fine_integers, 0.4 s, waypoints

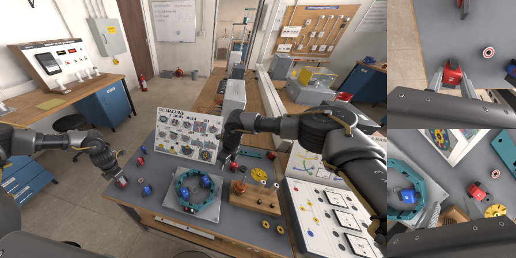R 558 -70 108, 1 0 -100, 81 -59 0, 56. L 399 463 41, 0 0 -100, -33 -94 0, 38. Base. Camera 133 17 691, 75 15 -65, 19 -98 0
55780,-7023,10788,28019,14196,137,5567,39921,46322,4082,-30941,5284,-36,3783,0,0,0

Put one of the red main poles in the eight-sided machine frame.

58411,-9999,10396,30087,8918,112,5566,40221,44842,8121,-31043,4829,-23,0,9,0,0
